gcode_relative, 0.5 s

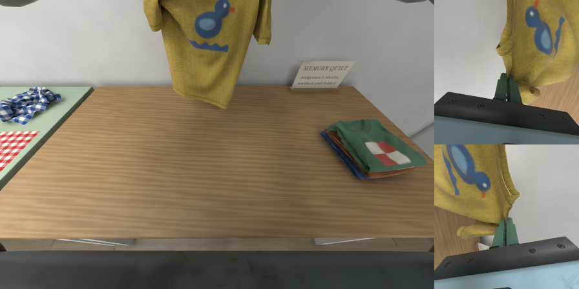R 723 -102 1213, 87 14 -47, 45 14 88, 3. L 718 117 1214, 87 -15 -47, -45 14 -88, 4. Base. Head 0 52. Camera 213 0 1227, 62 0 -79, 0 -100 0

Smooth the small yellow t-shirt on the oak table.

T1 G91 G1 X65.1 Y0.5 Z-9.6 A-0.2 B-7.2 C-0.4 S5.0
T2 G91 G1 X64.3 Y0.0 Z-9.0 A-0.2 B-7.1 C0.0 S0.0
